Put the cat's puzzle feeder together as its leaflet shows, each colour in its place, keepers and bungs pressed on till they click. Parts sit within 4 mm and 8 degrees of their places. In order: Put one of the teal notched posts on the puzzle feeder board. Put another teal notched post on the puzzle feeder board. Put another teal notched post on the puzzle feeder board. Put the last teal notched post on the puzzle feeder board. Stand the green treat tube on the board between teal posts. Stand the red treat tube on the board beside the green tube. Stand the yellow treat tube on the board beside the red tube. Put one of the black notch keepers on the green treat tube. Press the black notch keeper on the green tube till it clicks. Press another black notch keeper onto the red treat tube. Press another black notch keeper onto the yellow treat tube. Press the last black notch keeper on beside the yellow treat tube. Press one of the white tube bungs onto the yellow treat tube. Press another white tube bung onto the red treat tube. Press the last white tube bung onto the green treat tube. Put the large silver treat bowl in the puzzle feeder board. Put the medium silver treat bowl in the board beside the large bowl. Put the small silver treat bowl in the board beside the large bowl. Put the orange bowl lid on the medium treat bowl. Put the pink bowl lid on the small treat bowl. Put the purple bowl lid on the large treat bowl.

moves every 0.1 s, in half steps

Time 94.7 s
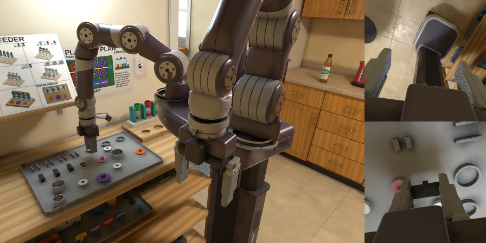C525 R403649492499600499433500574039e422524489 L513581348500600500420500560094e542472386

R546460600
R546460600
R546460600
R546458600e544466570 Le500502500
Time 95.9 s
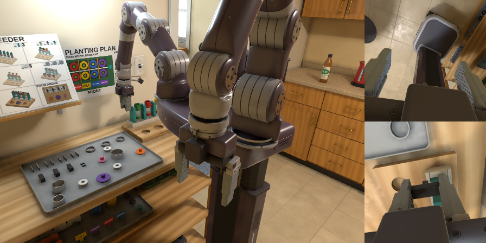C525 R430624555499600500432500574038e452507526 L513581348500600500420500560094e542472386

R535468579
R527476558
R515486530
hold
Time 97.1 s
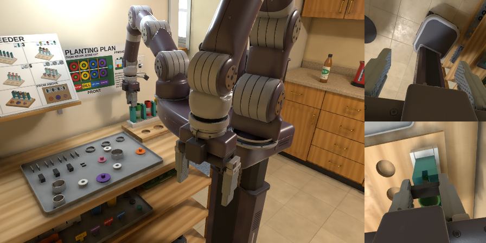C525 R436624568500600499433501574038e458511532 L513581348500600500420500560094e542472386

R499522498
R499518498
R501512497
hold
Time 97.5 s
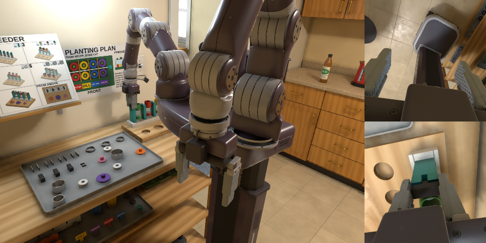C525 R435626568500600499433500574039e457513533 L513581348500600500420500560094e542472386

hold
hold
R501510497
R501514497
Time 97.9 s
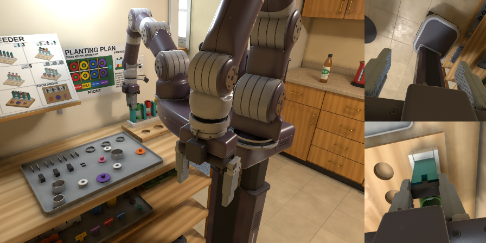C525 R435626568500600499433500574039e457514533 L513581348500600500420500560094e542472386

hold
hold
hold
R501498497
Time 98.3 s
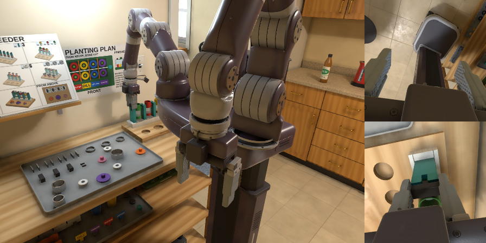C525 R436626568500600499433500574039e457514533 L514581348500600500420500560094e542472386

R501484497
R501470497
R501464497
R503474496
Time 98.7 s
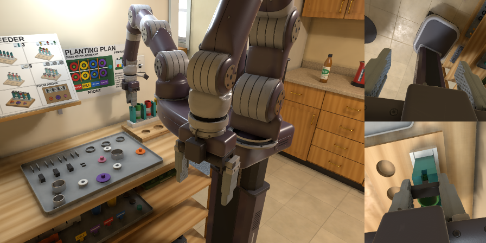C525 R435622568500600499433500574038e458510532 L513581348500600500420500560094e542472386

hold
hold
hold
hold
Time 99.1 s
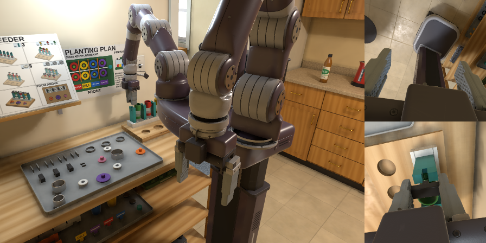C525 R435621568500600499433501574038e458509531 L513581348500600500420500560094e542472386

hold
hold
R500496496
hold
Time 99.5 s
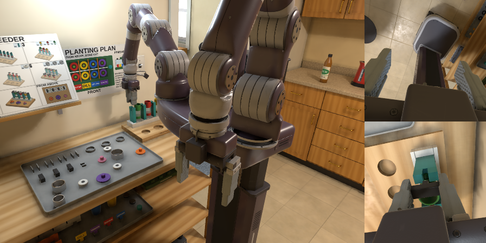C525 R435621568500600499433500574038e458509531 L513581348500600500420500560094e542472386

hold
hold
hold
R502512499499500498500
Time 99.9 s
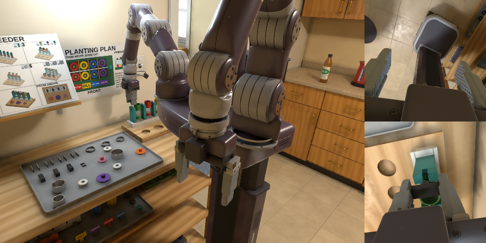C525 R435621568500600499433500574038e458509531 L513581348500600500420500560094e542472386

R502524499
R501524497
R501520497502498499500
R501516497
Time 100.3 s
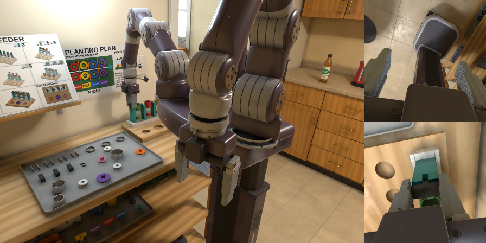C525 R435626568501600499432502574038e457513533 L513581348500600500420500560094e542472386

R501514497
R503510496
hold
R501510497
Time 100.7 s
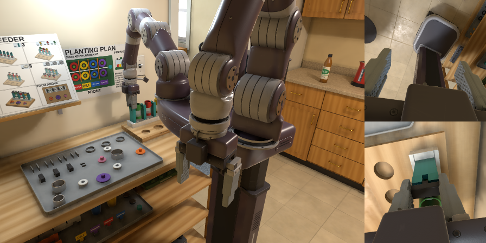C525 R435626568501600500432501574039e456514533 L514581348500600500420500560094e542472386

hold
hold
R501512497
R501516497
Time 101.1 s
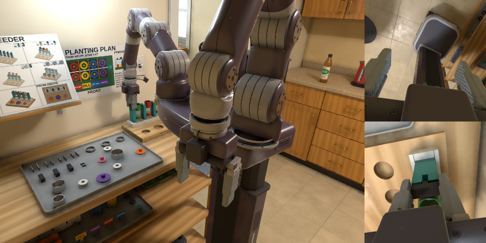C525 R435627568501600500432501574039e456514533 L514581348500600500420500560094e542472386

hold
R503516496
hold
hold
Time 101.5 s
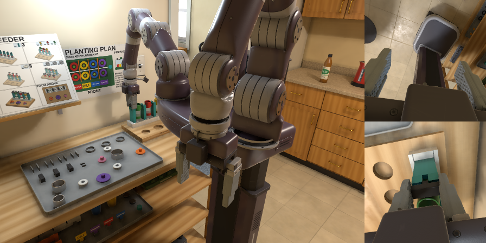C525 R435627568500600500432500574039e456514533 L514581348500600500420500560094e542472386

hold
R502500495
R502486495
R501472497
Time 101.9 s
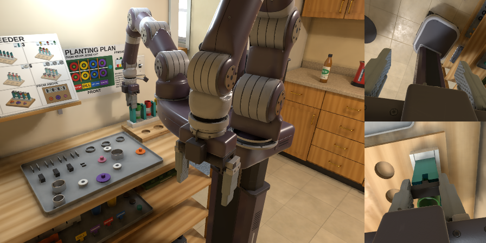C525 R435625568501600499432501574039e457513532 L513581348500600500420500560094e542472386

R501464497
R501474497
hold
hold
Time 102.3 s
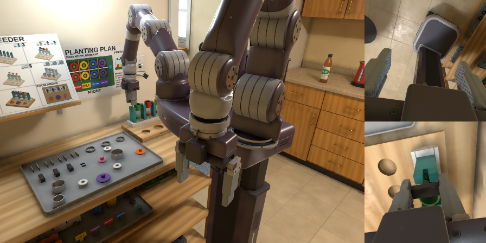C525 R435621568501600499432501574038e457510531 L513581348500600500420500560094e542472386

hold
hold
hold
hold
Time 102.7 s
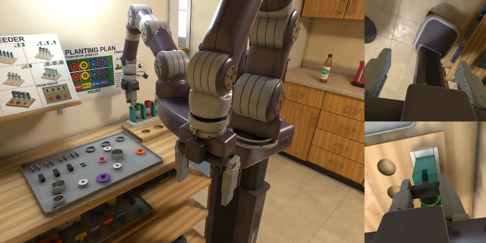C525 R435621568501600499432501574038e457510531 L513581348500600500420500560094e542472386

R503508496
R503520496501502502500
R501522497
R501518497
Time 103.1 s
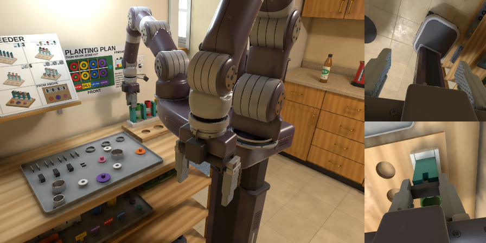C525 R435625568500600499433501574038e457512532 L513581348500600500420500560094e542472386

R501516497
R501514497
R501510497
hold
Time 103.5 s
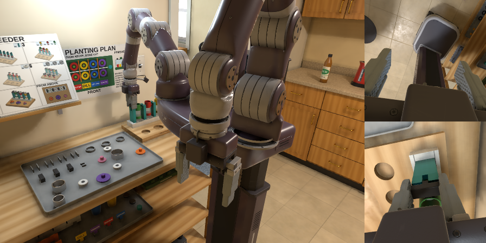C525 R435626568500600500433500574039e457514533 L514581348500600500420500560094e542472386

hold
hold
R503512496
R503514496
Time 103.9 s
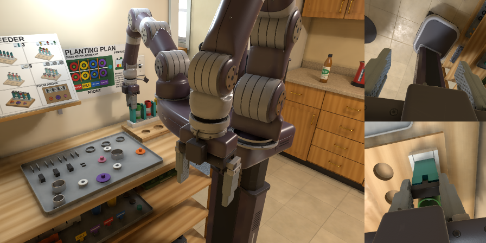C525 R435627568499600500433499574039e457514533 L513581348500600500420500560094e542472386

hold
hold
hold
R502518495
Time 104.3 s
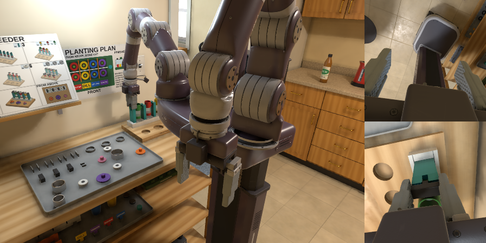C525 R435627568499600501433499574039e457514533 L514581348500600500420500560094e542472386

R502520495
hold
hold
hold
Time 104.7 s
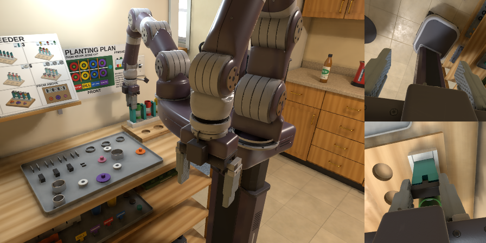C525 R435627568499600501433498574039e457514533 L514581348500600500420500560094e542472386

hold
hold
hold
hold
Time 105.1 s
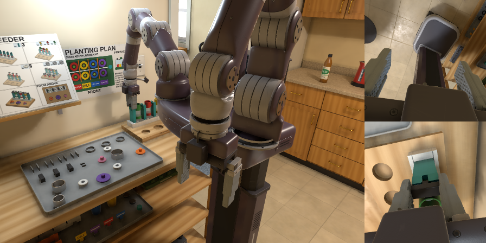C525 R435627568499600501433498574039e457514533 L514581348500600500420500560094e542472386

R503510496
R502502495496500496515
R502500495496500496511
hold
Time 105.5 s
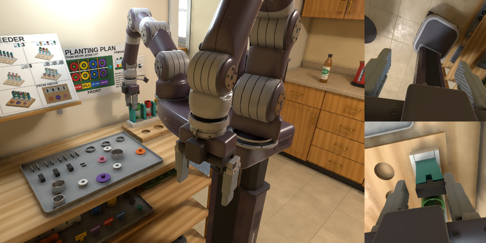C525 R435627568501600500433501574054e457513532 L513581348500600500420500560094e542472386

hold
R502496499
R504488500501500502500
R507482501
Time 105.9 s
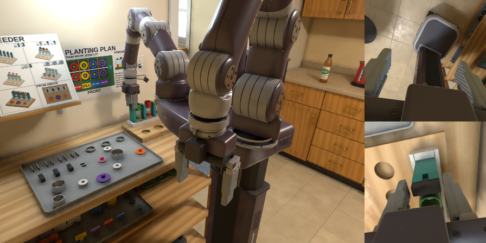C525 R436626568500600500433500574050e457513533 L513581348500600500420500560094e542472386

R505486502
hold
hold
hold
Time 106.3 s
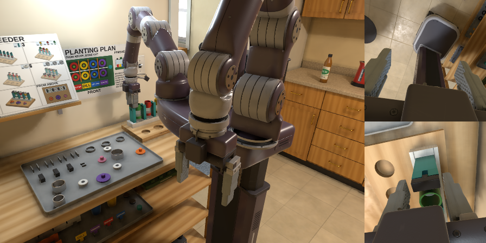C525 R436625569500600500433500574050e458512532 L513581348500600500420500560094e542472386

hold
hold
hold
R501498497500500500460
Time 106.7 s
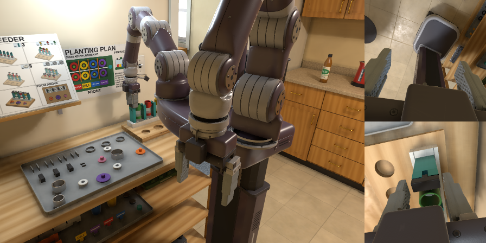C525 R436625569500600500433500574050e458512532 L513581348500600500420500560094e542472386

R501498497500500500460
R501498497501500502461
hold
R502500499
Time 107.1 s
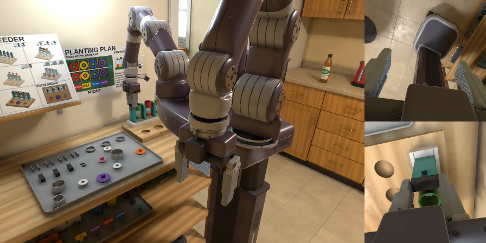C525 R436625569499600500433500574038e458512532 L513581348500600500420500560094e542472386

R502504499502498499500
R502506499
hold
hold
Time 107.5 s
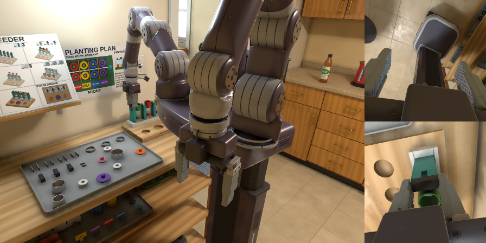C525 R436625569500600500432500574038e458512533 L513581348500600500420500560094e542472386

hold
R502502499
R502498499502500499514
R501498497502500499513
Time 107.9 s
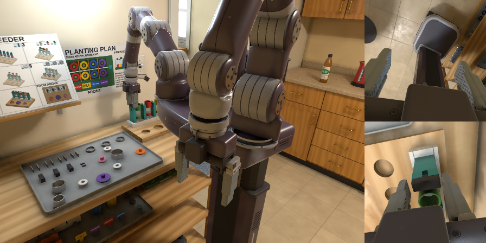C525 R436625569500600501432500574053e458512532 L513581348500600500420500560094e542472386

hold
hold
R501494497
R499480489
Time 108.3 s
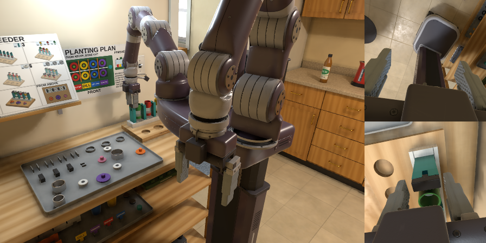C525 R436624568500600501432499574051e458512532 L513581348500600500420500560094e542472386

R496468475
R489482443
R485508411
R481522391
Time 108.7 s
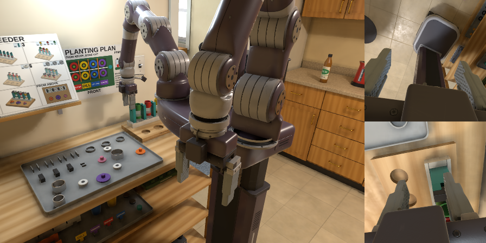C525 R434622558500600501432499574051e455506526 L513581348500600500420500560094e542472386

R480524389498500501503
R478524388
R476524389
R471526389
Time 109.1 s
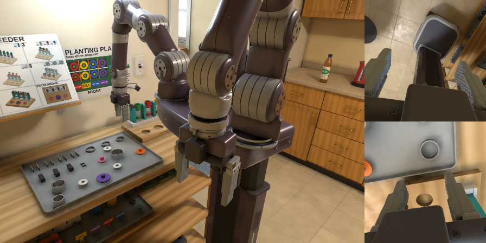C525 R429628532500600501432499574054e447505517 L513581348500600500420500560094e542472386

R468528391
R462528392
R454526395
R452528399
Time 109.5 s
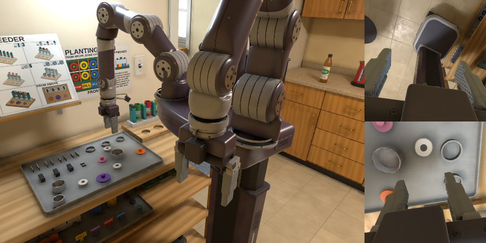C525 R420634510500600501432499574054e436508504 L513581348500600500420500560094e542472386

R447530399
R444530401
R439530405498500501500
R433530410
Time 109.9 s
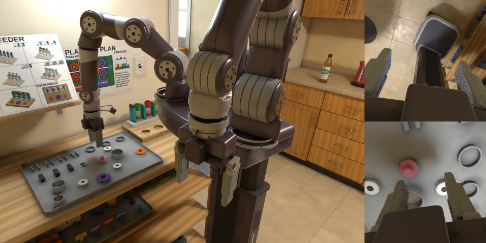C525 R410640493500600501432499574054e426515488 L513581348500600500420500560094e542472386

R429528415
R426528419
R423528422
R435524436
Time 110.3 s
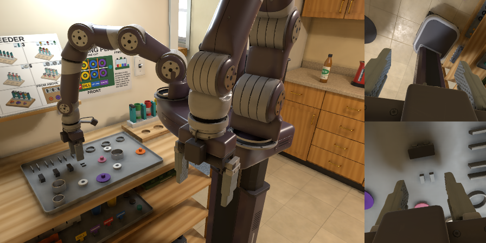C525 R392647474501600502432499574054e419524474 L513581348500600500420500560094e542472386

R453518454
R474508475
hold
hold
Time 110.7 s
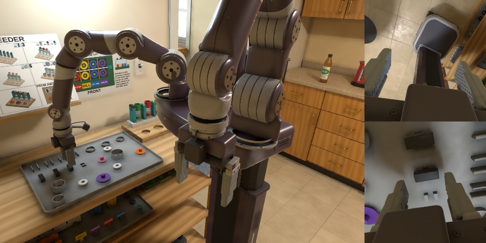C525 R388649469500600501432499574054e418529469 L513581348500600500420500560094e542472386

hold
hold
hold
hold
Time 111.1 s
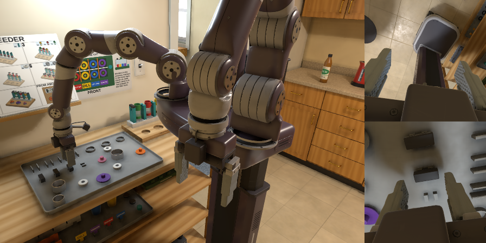C525 R387649469500600501432499574054e417529470 L513581348500600500420500560094e542472386

R503498501
R504498503
hold
hold
hold
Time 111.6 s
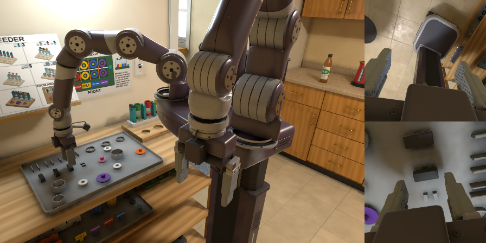C525 R388649470500600501432499574054e418529470 L513581348500600500420500560094e542472386

R500514500
R500528500497500499500
R501532502
R501526502
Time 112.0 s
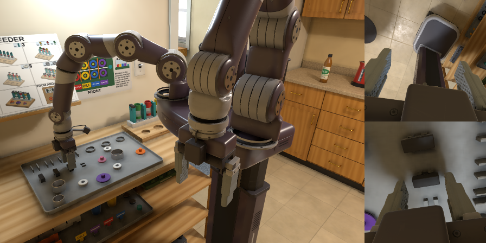C525 R387654470501600500432501574054e416533470 L513581348500600500420500560094e542472386

R503516501
R502506499
R502502499
hold
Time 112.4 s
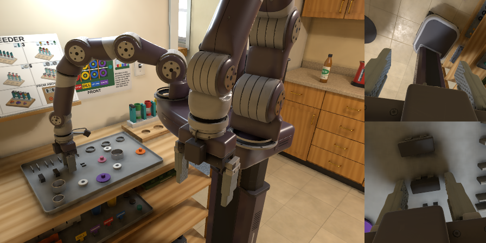C525 R387657470501600500432501574054e416536470 L513581348500600500420500560094e542472386

hold
R503496501501502502460
R503496501501502502460
R503498501500500500461
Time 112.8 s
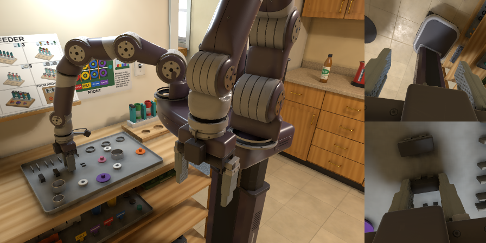C525 R387657470500600500433500574039e416536470 L513581348500600500420500560094e542472386

hold
R503494501
R505478502
R512458505
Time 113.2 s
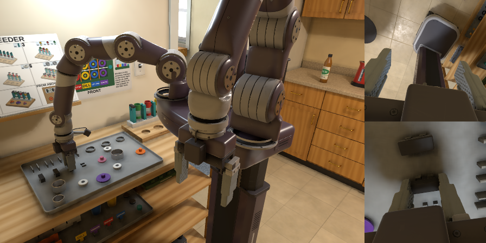C525 R387655470500600500433500574038e416534470 L513581348500600500420500560094e542472386

R528438520
R546426533
R556420541
R560418544e531414531 Le500502500
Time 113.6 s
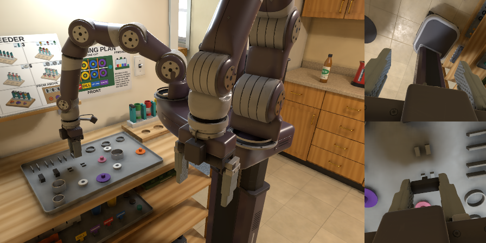C525 R395641476499600500433500574038e421519475 L513581348500600500420500560094e542472386

R561416546
R561420550
R563430558
R565438568
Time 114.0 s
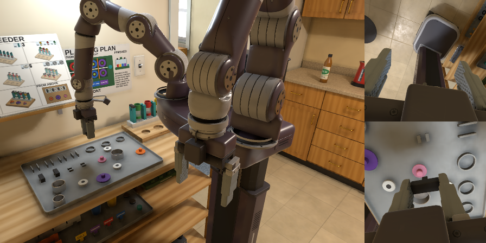C525 R407625486499600499433500574038e431502483 L513581348500600500420500560094e542472386

R564456580
R562472588
R560486593
R560494598
